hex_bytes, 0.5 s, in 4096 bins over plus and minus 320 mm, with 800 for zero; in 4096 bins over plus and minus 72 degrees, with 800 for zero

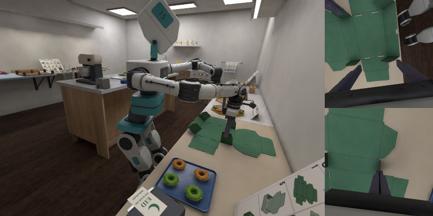R 376 412 727, -3 100 2, -49 0 -87, 2. L 374 352 992, 5 100 -3, -87 6 49, 128. Base. Camera 1290, 1 34 94, 100 -4 0

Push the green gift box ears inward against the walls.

7A08007EB7F89DD802FFF80080080080080080000D800800800
